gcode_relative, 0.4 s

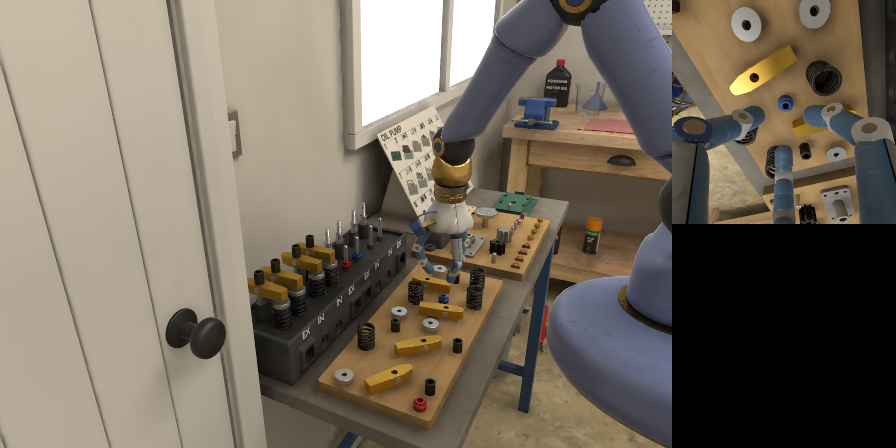R 440 -41 100, 1 0 -100, 67 -74 0, 40, tips 0 -28 146, 25 14 146, -25 14 147. Base. Camera 141 823 594, 49 -77 -40, -85 -52 -3

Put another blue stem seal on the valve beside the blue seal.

G91 G1 X0.4 Y-5.2 Z-9.8 A0.0 B0.0 C-13.8 S40.5
